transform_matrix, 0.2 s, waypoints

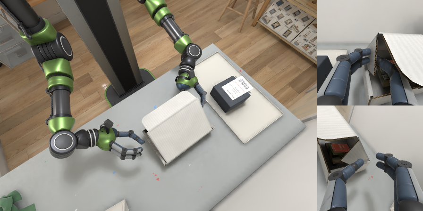R 543 -171 931, 73 65 -21, 62 -51 60, 28, tips 0 -23 145, 12 22 147, -12 22 146. L 546 106 900, 96 -23 -14, -23 -97 1, 0, tips 0 8 143, 12 -6 144, -12 -7 144. Base. Camera 667 -133 1497, -34 17 -92, 58 81 -6
right matrix: -0.280 0.619 0.734 0.543 0.571 -0.507 0.646 -0.171 0.772 0.600 -0.211 0.931; gripper: 0.028; thumb: 0.000 -0.023 0.145; index: 0.012 0.022 0.147; middle: -0.012 0.022 0.146
left matrix: 0.134 -0.232 0.964 0.546 -0.026 -0.973 -0.230 0.106 0.991 0.006 -0.136 0.900; gripper: 0.000; thumb: 0.000 0.008 0.143; index: 0.012 -0.006 0.144; middle: -0.012 -0.007 0.144
base: 0.000 0.000 0.000

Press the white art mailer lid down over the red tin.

right matrix: -0.591 0.567 0.573 0.584 0.600 -0.166 0.783 -0.161 0.539 0.807 -0.242 0.943; gripper: 0.032; thumb: 0.000 -0.026 0.145; index: 0.012 0.025 0.147; middle: -0.012 0.025 0.146
left matrix: 0.142 -0.238 0.961 0.547 -0.030 -0.971 -0.236 0.105 0.989 0.005 -0.145 0.897; thumb: 0.000 -0.016 0.128; index: 0.012 0.016 0.134; middle: -0.012 0.005 0.138
